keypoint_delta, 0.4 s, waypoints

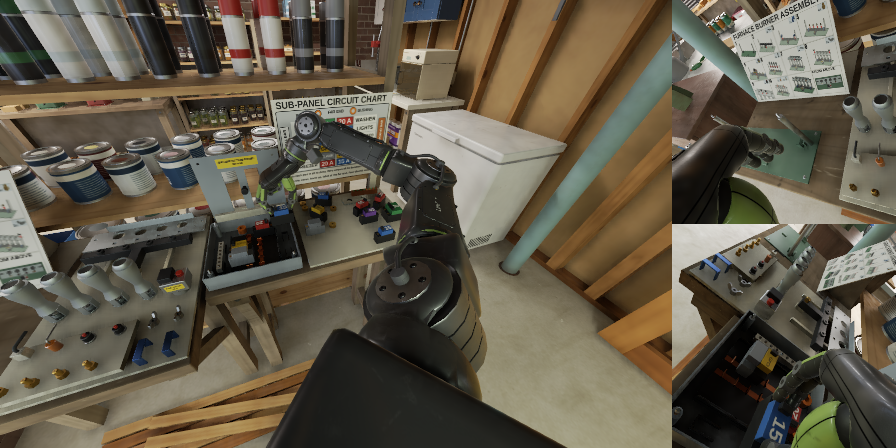R -153 361 502, -1 100 -1, -95 -1 -32, 34, tips 15 22 124, 23 71 125, 6 72 125, -10 43 56, -22 42 51. L -551 209 60, 0 100 0, 88 0 -48, 96, tips 15 12 123, 21 -106 124, 4 -106 125, -13 -107 122, -28 -104 102. Base. Head -61 40. Camera 1355, 0 64 77, 100 0 0

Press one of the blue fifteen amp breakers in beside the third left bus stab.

R379516475485500494513500504t503531490i499484496m500485495r500500500l501499501 L500500499499500501499500501 B500500500
